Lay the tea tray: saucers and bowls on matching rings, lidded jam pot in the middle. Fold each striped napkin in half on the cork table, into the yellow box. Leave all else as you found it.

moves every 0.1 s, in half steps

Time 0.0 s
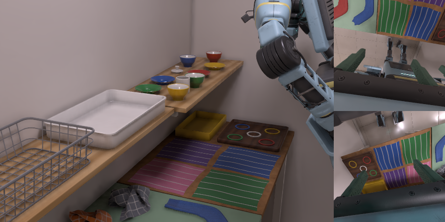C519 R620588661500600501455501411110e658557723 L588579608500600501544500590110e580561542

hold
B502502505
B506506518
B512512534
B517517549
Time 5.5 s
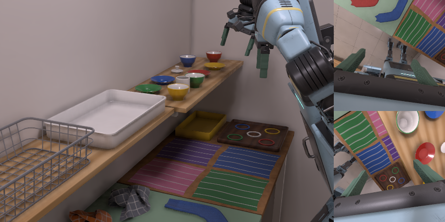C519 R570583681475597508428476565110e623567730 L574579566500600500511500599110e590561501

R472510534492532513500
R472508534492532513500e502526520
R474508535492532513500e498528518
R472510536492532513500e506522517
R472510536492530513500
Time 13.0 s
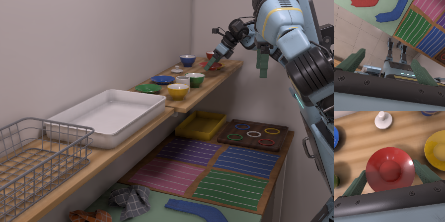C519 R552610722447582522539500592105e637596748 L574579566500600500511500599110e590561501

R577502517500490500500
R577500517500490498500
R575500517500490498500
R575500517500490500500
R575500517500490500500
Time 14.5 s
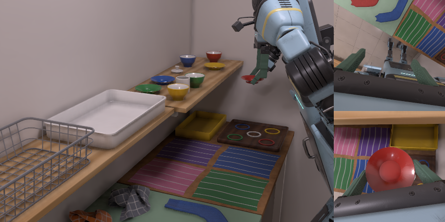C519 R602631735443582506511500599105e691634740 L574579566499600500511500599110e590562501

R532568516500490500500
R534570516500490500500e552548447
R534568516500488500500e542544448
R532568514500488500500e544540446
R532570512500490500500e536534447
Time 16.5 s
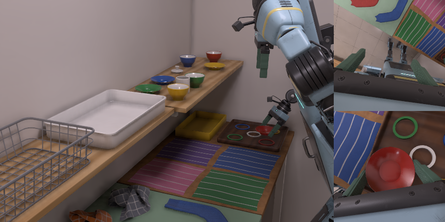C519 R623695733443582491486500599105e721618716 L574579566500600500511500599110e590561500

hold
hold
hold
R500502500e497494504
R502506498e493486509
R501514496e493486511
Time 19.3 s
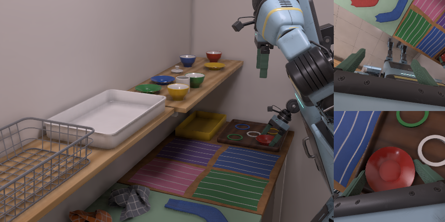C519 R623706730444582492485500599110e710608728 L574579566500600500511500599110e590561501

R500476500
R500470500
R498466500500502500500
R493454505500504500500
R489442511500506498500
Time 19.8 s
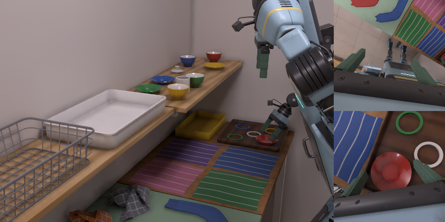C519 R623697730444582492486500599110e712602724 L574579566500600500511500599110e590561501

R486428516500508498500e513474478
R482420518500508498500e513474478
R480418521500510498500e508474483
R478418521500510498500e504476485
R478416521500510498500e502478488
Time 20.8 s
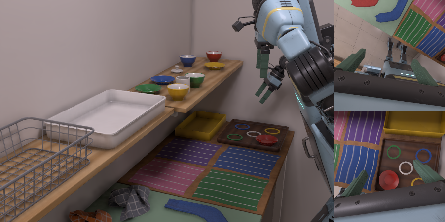C519 R613652740448585503505500600110e714589718 L574579566500600500511500599110e590561501

R469418510500512498500e484492514
R471420508500514500500e482504520
R471418508500514500500e479498523
R471416510500514498500e472502532
R469420510498512498500e464498533
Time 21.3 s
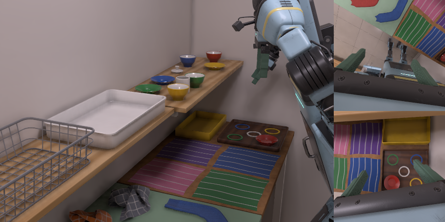C519 R605629743450586509518500598110e708587724 L574579566500600500511500599110e590561500

R469420510500512500500e463482523
R467422510500514498500
R463430511500514498500
R447450515500514498500
R430470519500514498500
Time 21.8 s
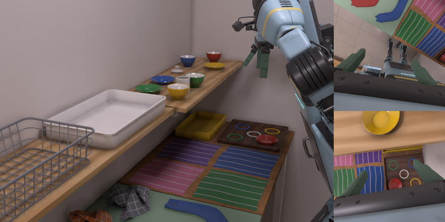C519 R595609746453587515531500595110e695579730 L574579566499600500511500599110e590561501

R420484522498516498500
R418490522498516498500
R420494522500514498500
R426498523500512498500
R440508522500508500500
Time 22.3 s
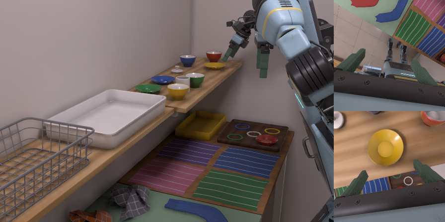C519 R573606752458589520544500590110e671571736 L574579566500600500511500599110e590561501

R456518518500504500500
R468522514
R475522513
R485516508
R492508503
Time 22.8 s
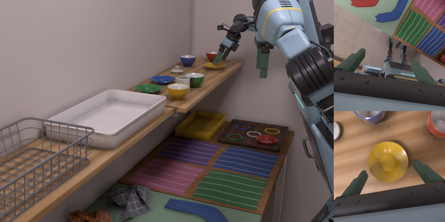C519 R564611756459589521545500589110e663571738 L574579566500600500511500599110e590561501

hold
hold
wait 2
R500504500
R500506500
R502514498
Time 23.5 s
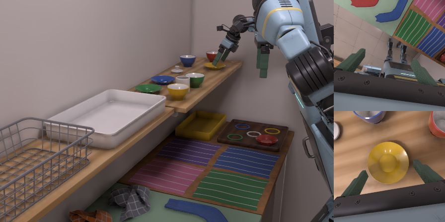C519 R564612756459589521545500589110e663572738 L574579566500600500511500599110e590561501

R501522496500500502500
R500524496
R498522498
R496516500
R492508503
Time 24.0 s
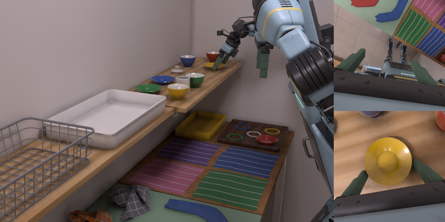C519 R564618756458588521545500589110e663573739 L574579566500600500511500599110e590561501

R491502505
R489500505
R489500505
R489500505
R491500505
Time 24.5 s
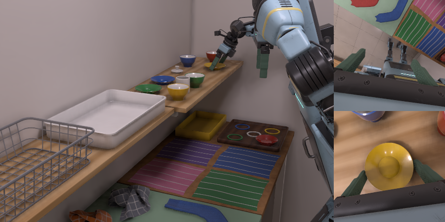C519 R561618757458588521545500589110e660573740 L574579566500600500511500599110e590561501

R491500505
hold
R496500502
hold
R500500500
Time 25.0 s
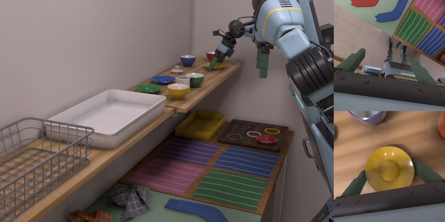C519 R559618758458588521545500589110e659573740 L574579566500600500511500599110e590561501

hold
hold
R500500500500500500495
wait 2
R500500500500500500495
hold
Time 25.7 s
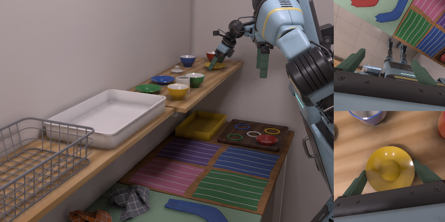C519 R559618758458588521545500589105e659573740 L574579566500600500511500599110e590561501

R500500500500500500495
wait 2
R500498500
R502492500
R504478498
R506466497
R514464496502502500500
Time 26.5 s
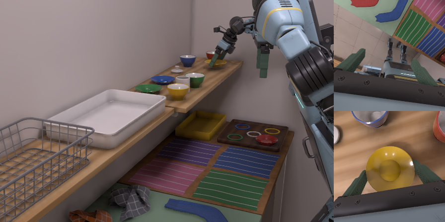C519 R560613757458588521545500589105e659572739 L574579566500600500511500599110e590561501

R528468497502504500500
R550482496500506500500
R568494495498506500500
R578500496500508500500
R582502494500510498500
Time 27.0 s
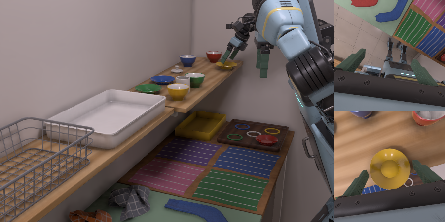C519 R577610756459588524551500586106e673573737 L574579566500600500511500599110e590561500

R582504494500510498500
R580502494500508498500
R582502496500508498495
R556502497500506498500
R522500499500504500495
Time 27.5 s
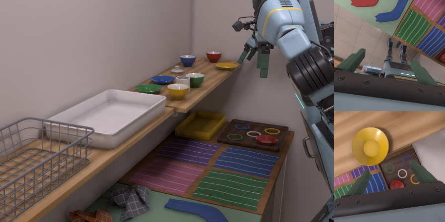C519 R596610755461588527557500582090e691574729 L575579566500600500511500599110e590561501

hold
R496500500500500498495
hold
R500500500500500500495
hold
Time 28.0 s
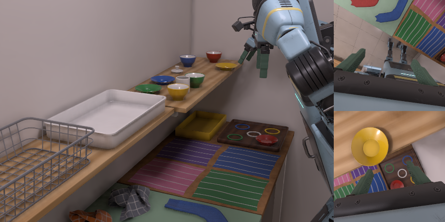C519 R595610755461588527557500582080e691574729 L574579566500600500511500599110e590561501

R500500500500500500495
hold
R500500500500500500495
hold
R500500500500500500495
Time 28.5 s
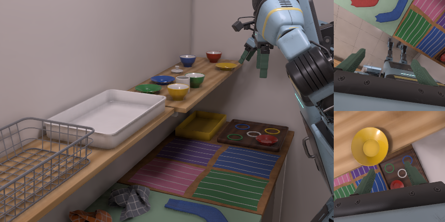C519 R595610755461588527557500582065e692574729 L574579566500600500511500599110e590561501

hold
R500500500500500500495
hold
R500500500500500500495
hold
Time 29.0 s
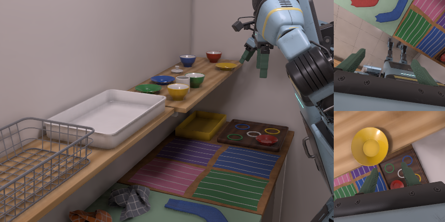C519 R595610755461588527557500582055e692574729 L574579566500600500511500599110e590561501

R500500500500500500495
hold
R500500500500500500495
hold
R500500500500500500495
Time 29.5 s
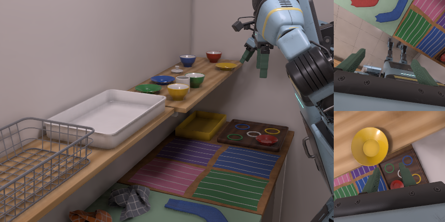C519 R595610755461588527557500582045e692574729 L574579566500600500511500599110e590561501

hold
hold
R498500500
R492500499500500498500
R484500498498500498533
R476500499498500496500
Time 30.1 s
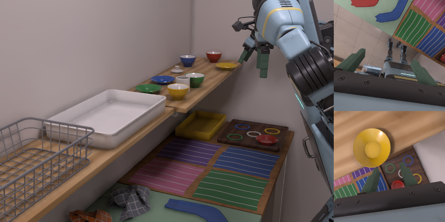C519 R593610755462589526557500582056e689573730 L574579566500600500511500599110e590561501

R474500499498500496540
R471500498498500496540
R471500498498500496533
R473502497498498496500
R473504497498500496500
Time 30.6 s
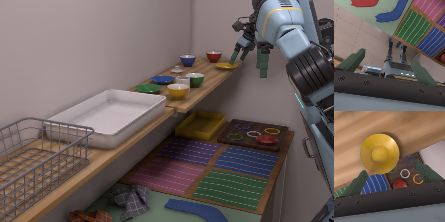C519 R585610754466591524557500582110e680571733 L574579566500600500511500599110e590561501

R473506497498500496500
R473506497496500497500
R473506497
R476506499498500498500
R484504500
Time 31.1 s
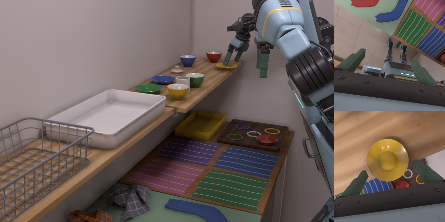C519 R578612754469593522557500582110e672570735 L574579566500600500511500599110e590561501

R492502499500500498500
hold
hold
R500500500
R500502500
R500506500
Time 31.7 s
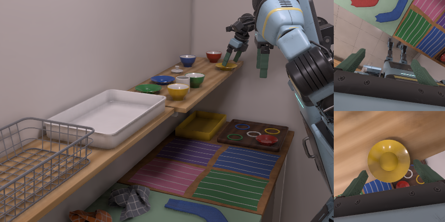C519 R578612754469593522557500582110e671570736 L574579566500600500511500599110e590561501

R500514500
R500524498
R498528498
R498524500
R496518502
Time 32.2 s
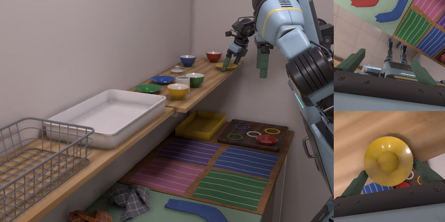C519 R577619754469593522557500582110e671571737 L574579566500600500511500599110e590561501

R493508505
R491502507
R489502509
R489502509
R489502507
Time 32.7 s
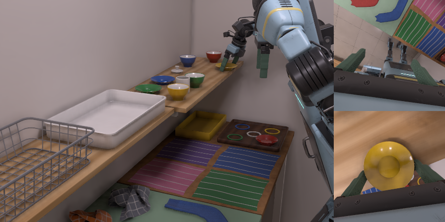C519 R575619755470593522557499582110e668572737 L574579566500600500511500599110e590561501

R489502507
R489502507
hold
R496502502
hold
hold
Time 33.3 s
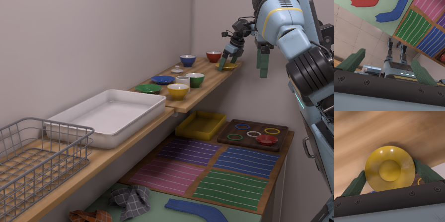C519 R573619756470593522557499582110e666572738 L574579566500600500511500599110e590561501

hold
R498502502498498502495
hold
R498504500500500500495
R498504500500500500500
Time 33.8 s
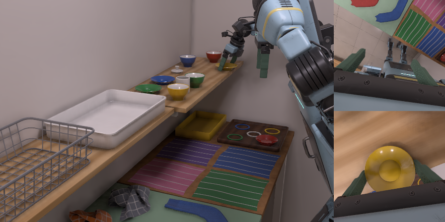C519 R573619757470593522557499582107e666572738 L574579566500600500511500599110e590561501

R498502500498500500495
hold
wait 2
R498500500
R498496500
R498492500500498502500
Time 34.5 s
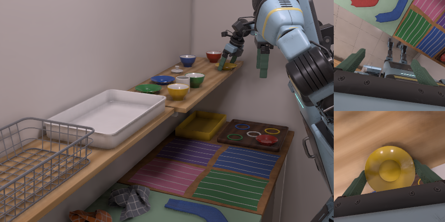C519 R573619757469593521557500582106e666572738 L574579566500600500511500599110e590561501

R500488500
R502486498
hold
R500496500
hold
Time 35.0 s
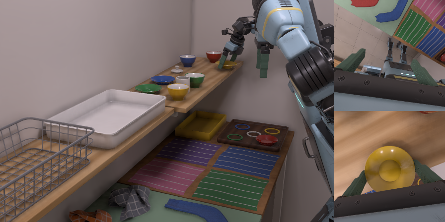C519 R573616757469593521557500582106e666571738 L574579566500600500511500599110e590561501

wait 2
R502498500
R504498500
R514498498498502500500
R528498498
R546496498500504500500
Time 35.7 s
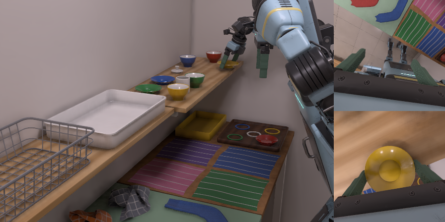C519 R576616756469593521558501582106e670572737 L574579566500600500511500599110e590561501

R560494496
R566494496500504500500
R568494495500506498500
R568496497500506498500
R568498497500506498500
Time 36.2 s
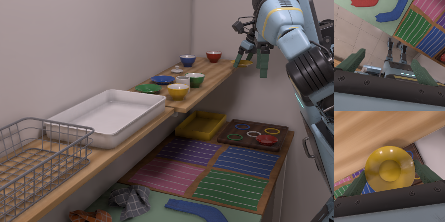C519 R594615756470593523561501579106e686573732 L574579566500600500511500599110e590561501

R563506500500506500500
R555518503500506500500
R543536509500506498500
R536548512500506498500
R532556512500508500500
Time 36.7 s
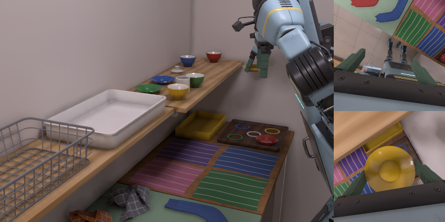C519 R608622757472593524566501575106e698575725 L574579566500600500511500599110e590561500

R530558514502508500500
R530560514502506500500
R530560514500506500500
R530560514500506500500
R530560514500508500500e516514496
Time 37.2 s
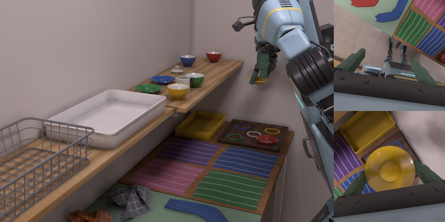C519 R616639761473593526571500571106e703578723 L574579566500600500511500599110e590561500

R530560512500508500500
R530560512500506500500
R530560512500506500500
R530560510500506498500
R527562509500506498500
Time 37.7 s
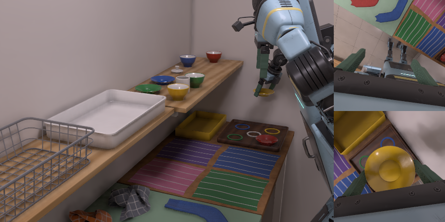C519 R624656764475593528575501566106e706581722 L574579566500600500511500599110e590561500

R525562507500506500500e503516506
R525562507
R525564505500504500500
R525564505500506500500
R525562505500506500500
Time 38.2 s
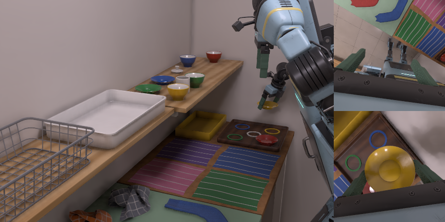C519 R631674766476593529578501562106e706585725 L574579566500600500511500599110e590561501

R525562505500504500500
R525564505502504500500
R525562505502506498500e502532514
R523556505500506498500
R519546504
